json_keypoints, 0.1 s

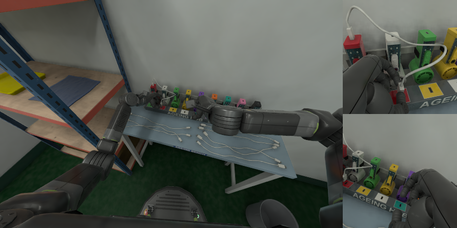R 450 -81 189, 30 32 -90, 95 -22 24, 14, tips 18 27 107, 18 67 108, 6 44 74, -10 40 66, -21 39 60. L 605 94 67, 2 -63 -78, -98 13 -12, 4, tips 17 -34 106, 20 -59 108, 6 -45 62, -10 -43 56, -22 -41 51. Base. Camera 92 4 579, 65 4 -76, 5 -100 0
{"right": {"points": [414.0, -119.2, 297.1, 434.6, -77.2, 185.4, 466.3, -84.4, 193.5], "thumb": [17.7, 26.7, 106.8], "index": [17.5, 66.9, 107.9], "middle": [5.8, 43.7, 74.4], "ring": [-10.2, 40.2, 65.8], "little": [-21.2, 38.8, 59.9]}, "left": {"points": [603.4, 169.0, 160.0, 593.7, 95.0, 65.3, 617.0, 92.0, 68.2], "thumb": [17.0, -33.6, 106.5], "index": [19.6, -59.4, 107.7], "middle": [6.5, -45.2, 62.4], "ring": [-10.3, -43.1, 55.7], "little": [-21.8, -41.5, 50.7]}, "base": [0.0, 0.0, 0.000]}

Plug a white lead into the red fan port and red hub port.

{"right": {"points": [414.0, -119.0, 297.1, 434.3, -76.8, 185.3, 466.6, -84.2, 193.6], "thumb": [17.8, 26.7, 106.8], "index": [17.1, 67.2, 108.1], "middle": [5.7, 43.8, 74.4], "ring": [-10.3, 40.2, 65.3], "little": [-20.8, 38.8, 59.9]}, "left": {"points": [612.5, 167.7, 152.2, 604.6, 92.7, 58.3, 624.3, 90.2, 60.8], "thumb": [19.6, -51.9, 95.3], "index": [21.4, -42.6, 97.1], "middle": [6.5, -44.8, 62.6], "ring": [-10.1, -42.5, 55.7], "little": [-21.2, -41.0, 51.6]}, "base": [0.1, 0.0, 0.000]}
